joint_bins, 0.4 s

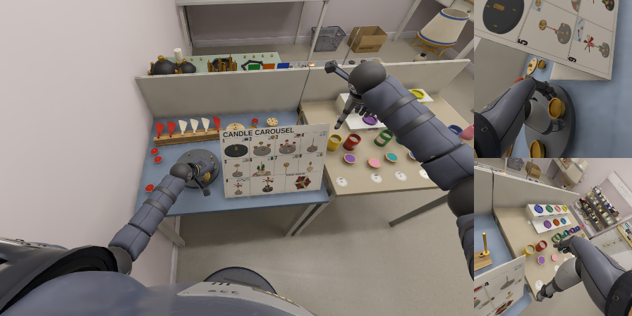R joints 62 31 -58 81 27 -95 77, 664 -253 1108, 0 0 -100, 75 -66 0, 96, tips 15 -12 123, 21 106 124, 4 106 125, -13 107 122, -28 104 102. L joints 5 15 -13 81 19 -43 -24, 522 234 805, 11 19 -98, -88 48 0, 52, tips 15 -13 125, 24 -80 126, 6 -80 125, -10 -41 63, -22 -40 57. Torso joints 876. Base. Head 11 55. Camera 121 14 1576, 56 11 -82, 19 -98 0

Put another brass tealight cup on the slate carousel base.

128 128 128 128 128 128 128 255 128 128 128 128 128 128 128 128 128 128 128 128 128 128 128 125 134 132 163 127 98 137 139 128 128 128 128 128 128 128 128 128 128 128 129 129 128 129 128 128 128 128 128 128
